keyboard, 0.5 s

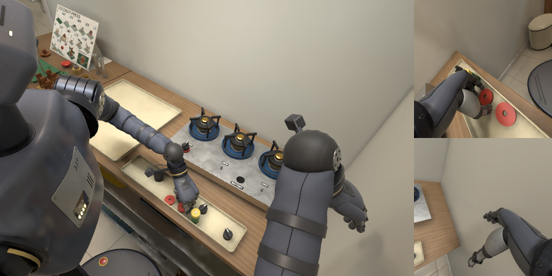R 270 439 243, 0 100 0, 100 0 6, 96, tips 15 -12 123, 21 106 124, 4 106 125, -13 107 122, -28 104 102. L -16 852 475, 0 100 0, -54 0 84, 25, tips 16 -20 125, 15 -76 125, 6 -44 74, -10 -40 66, -21 -39 60. Base. Camera 871, 6 71 70, 100 -9 0

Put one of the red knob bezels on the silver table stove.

L> x18 thumb 0 -6 -1 index 1 7 -1 middle 0 0 -3 ring 0 0 -3 little 0 0 -2
